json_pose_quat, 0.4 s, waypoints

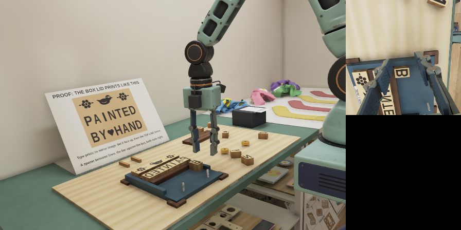R 399 91 84, 0 0 -100, -99 -16 0, 48. Base. Camera -134 728 379, 70 -68 -22, -71 -70 -8
{"arm": {"position": [0.399, 0.091, 0.084], "rotation": [0.002, -0.763, 0.647, 0.001], "gripper": 0.048}, "base": [0.000, 0.000, 0.000]}

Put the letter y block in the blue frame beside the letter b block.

{"arm": {"position": [0.382, -0.015, 0.078], "rotation": [-0.001, -0.888, 0.460, -0.003]}}
